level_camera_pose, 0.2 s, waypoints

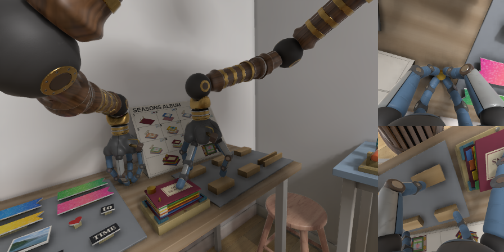R 36 269 575, 2 100 3, -85 0 53, 105, tips 0 -63 179, 153 0 151, 0 62 179, -146 0 158. L -258 308 619, 0 100 0, 9 0 -100, 18, tips 0 19 178, 18 0 178, 0 -18 178, -19 0 178. Base. Camera 1125, -2 19 98, 100 8 0
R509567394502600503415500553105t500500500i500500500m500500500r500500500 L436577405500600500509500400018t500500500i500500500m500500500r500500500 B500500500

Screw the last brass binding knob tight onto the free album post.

R509567394503600504415500553106i503500496r500500501 L436575405500600500509500400003t500494497i491500495m500509496r509500495
